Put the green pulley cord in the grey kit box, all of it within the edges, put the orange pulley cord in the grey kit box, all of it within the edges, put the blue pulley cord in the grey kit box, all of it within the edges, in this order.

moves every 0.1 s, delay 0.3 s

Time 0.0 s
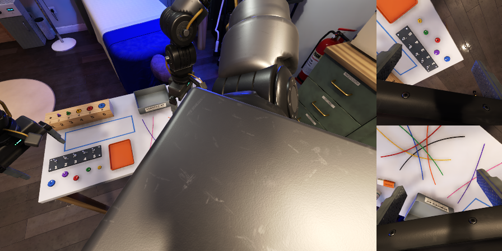C556 R493630363500600500456500410110e531515382 L396616300500600500456500410110e413510246

hold
R500501500 L500502500
R500506500e500506500 L500506500e500506500
R500512500e500513500 L500512500e500512500
R500519500e500519500 L500519500e500519500
R500524500e499523501 L500524500e500523500
R500528500e498527501 L500528500e499527501
R499527500e499526501 L500527500e499525501
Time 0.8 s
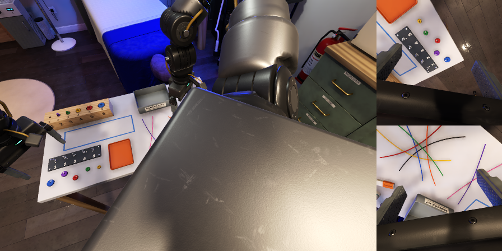C556 R493630363500600500456500410110e531517383 L395616300500600500456500410110e413512246

R500523499e500523500 L500523500e500522500
R500521499e500522500 L500521499e500521500
R500519499e501520499 L500519499e500520499
R500523500e500523500 L500523499e500523500
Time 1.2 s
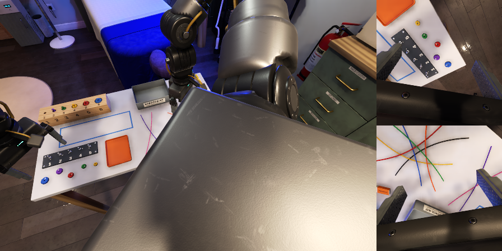C556 R493632364500600500456500410110e531518383 L396618300500600500456500410110e412513246

R500523500e500523500 L500523500e500523500
R500522500e500522500 L500522500e500522500
R500520500e500521500 L500521500e500521500
R500520499e500520500 L500520499e500521500
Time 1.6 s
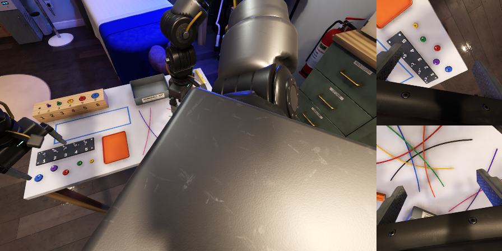C556 R493631364500600500456500410110e531518383 L395618300500600500456500410110e412513246

R500521499e500522500 L500521499e500522500
R500523500e500523500 L500523500e500523500
R500522500e500523500 L500523500e500523500
R500522500e500522500 L500522500e500522500
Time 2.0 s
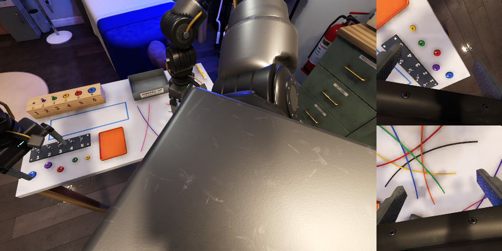C556 R493631363500600500456500410110e531518383 L395618300500600500456500410110e412513246

R500521499e500521500 L500520500e500521500
R500519500e501520499 L500518500e501519499
R500514500e503516498 L500514500e501517498
R500507500e502509498 L500508500e501510498
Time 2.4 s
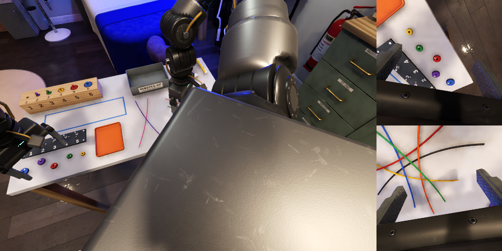C556 R493631363500600500456500410110e531518383 L396618300500600500456500410110e412513246

hold
hold
hold
R500501500
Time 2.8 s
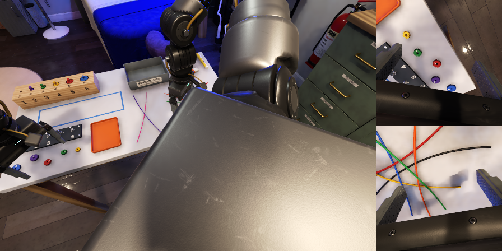C556 R493629363500600500456500410110e532515382 L396615300500600500456500410110e413510245

hold
R499500501500499500460
R495501505500495500460
R491501509500490500460
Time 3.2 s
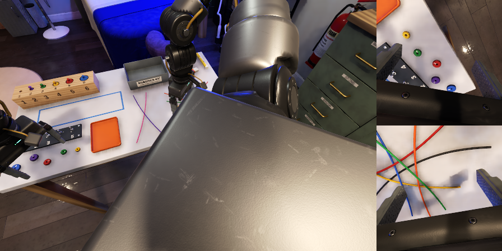C556 R493630363500600500456500410110e531515382 L396616300500600500456500410110e413511246

R489502512500487500500
R488502513500486500460
R488502512500487500460
R488503511500487500460
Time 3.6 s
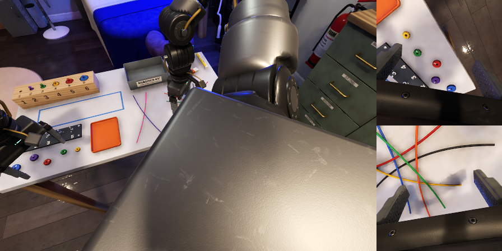C556 R491630366500600500464500407088e529515383 L396616300500600500456500410110e413511246

R491506510500489500462
R494509507500492500500
R497507504
hold
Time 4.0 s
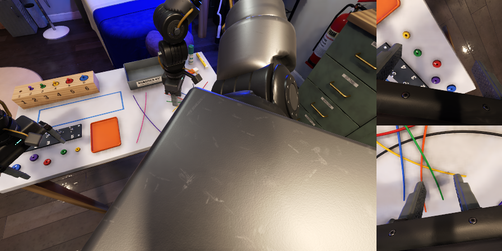C556 R486631371500600500482500402030e525516383 L396616300500600500456500410110e413511246

hold
hold
hold
hold
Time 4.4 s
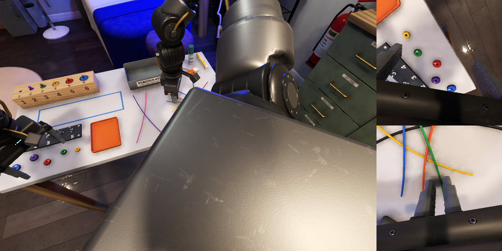C556 R485633372500600500487500401014e524517383 L396616300500600500456500410110e413511245

R500501499
R499503499501499500500
R499505499
R500506500
R500506500
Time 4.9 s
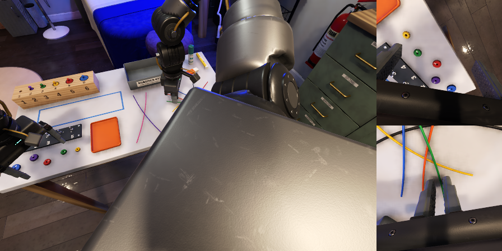C556 R485634372500600500487500401014e524517383 L395616300500600500456500410110e413511246

R500505500
R500505500
R500505500
R500500500
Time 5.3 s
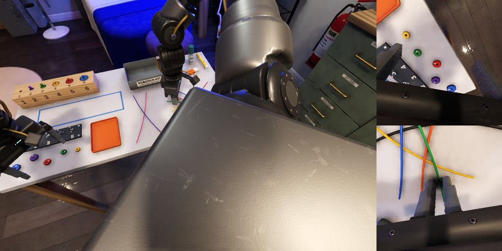C556 R485636372500600500487500401014e522519384 L396616300500600500456500410110e413511246

hold
hold
hold
hold
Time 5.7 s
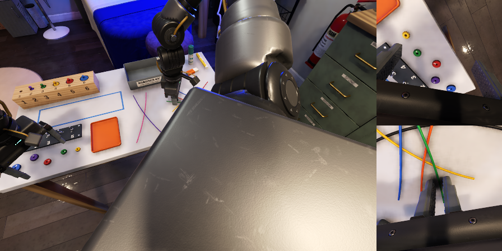C556 R485636372500600500487500401014e523519384 L396616300500600500456500410110e413511246

hold
R500500500500500500487
hold
hold
hold
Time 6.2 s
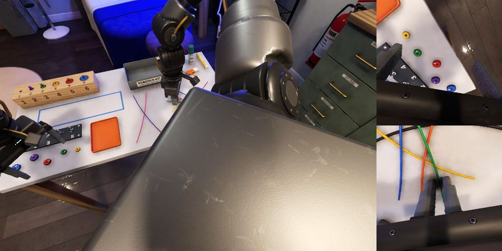C556 R485636372500600500487500401014e523519384 L396616300500600500456500410110e413511246

hold
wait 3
R500488500
R500474500
R499458500500498501500
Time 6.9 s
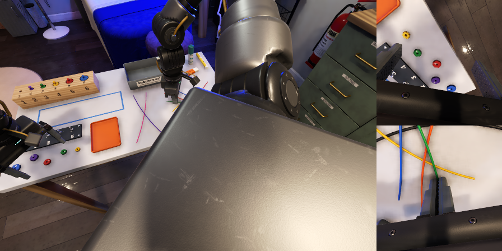C556 R485636372500600500487500401002e523519384 L396616300500600500456500410110e413511246

R500449499501497501500
R500444499502496501500
R500443500503495501500
R498442503504495501500
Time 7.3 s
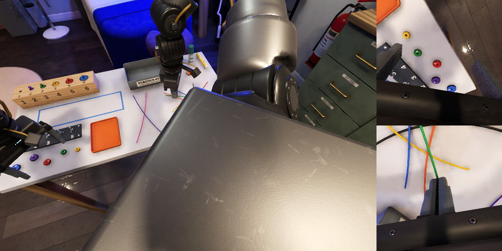C556 R485622372499600501490501401002e530510380 L396616300500600500456500410110e413511246

R494443505504494501500
R486447512504494502500
R476453519504494502500
R467465528504494502500
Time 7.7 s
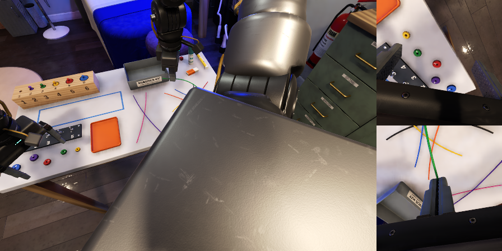C556 R484600373496600506496505400002e538496372 L395616300500600500456500410110e413511246

R460477533504494501500
R456487536504494501500
R454493537504495502500
R454496537504495502500e461508507
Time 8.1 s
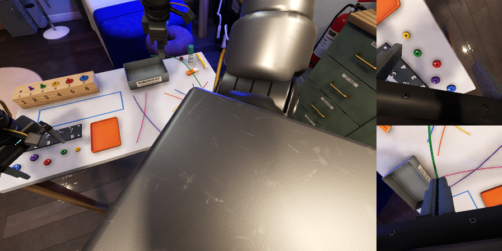C556 R473585382493599510504510401002e533488367 L395616300500600500456500410110e413511246

R455497538504495502500e461512508
R455497538504495502500e461516508
R455497537505495502500e461518507
R458497533505496502500e463519506
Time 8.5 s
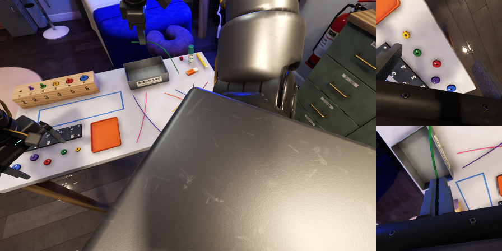C556 R455582397491599514511515402002e516490368 L395616300500600500456500410110e413511246

R463498530504497501500
R470498525503497501500
R477498520503497501500
R485498514
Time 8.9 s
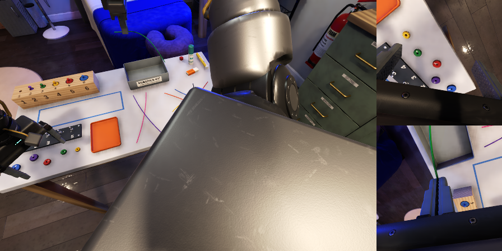C556 R438581410489598518516520403002e501496370 L396616300500600500456500410110e413510246

R491499509
R495500504
hold
hold
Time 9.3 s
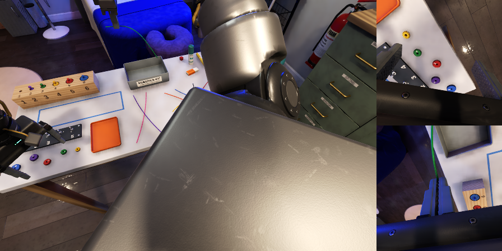C556 R431581416487597520519522404002e493498369 L396616300500600500456500410110e413511246

hold
hold
hold
hold
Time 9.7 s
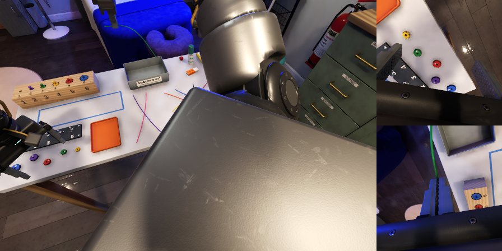C556 R431581416487597520519522404002e492499369 L396616300500600500456500410110e413511246

R500512504
R501526509500501500500
R501542515500503501500
R501548516499504501500
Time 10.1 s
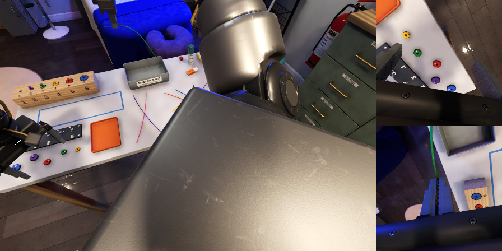C556 R431582417487597520519522404002e492499369 L396616300500600500456500410110e413511246

R505549507498507501500
R509545493496511501500
R514538476494515500500
R518534465493518499500
